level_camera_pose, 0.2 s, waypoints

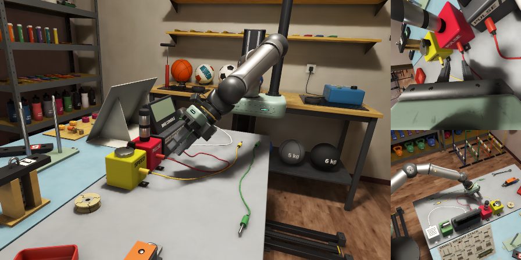R -40 268 633, -65 73 -21, 49 61 62, 28. Base. Camera 347, 2 32 95, 100 -5 0
R490567408435573479549561562028 B500500500

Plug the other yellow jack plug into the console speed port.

R497567417439579491563555555028
